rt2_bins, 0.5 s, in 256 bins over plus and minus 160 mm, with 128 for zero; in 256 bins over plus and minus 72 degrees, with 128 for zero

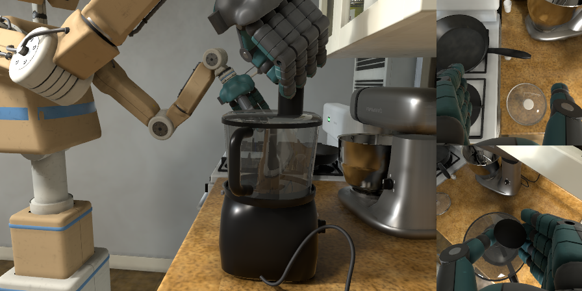R 717 -346 369, 49 36 -80, 62 -79 3, 40, tips 0 -35 179, 43 31 184, 14 31 184, -14 31 184, -43 31 184. L 657 229 213, 58 0 -82, 0 -100 0, 156, tips 0 97 180, 43 -93 183, 14 -93 183, -14 -93 183, -43 -93 183. Camera 684 -970 346, -14 97 -18, 99 14 0

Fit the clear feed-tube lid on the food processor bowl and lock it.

0 123 124 124 128 128 98 213 128 129 128 128 128 128 128 129 129 128 129 129 128 128 128 128 129 128 128 128 128 0 128 128 128 128 128 128 128 128 128 128 128 128 128 128 128
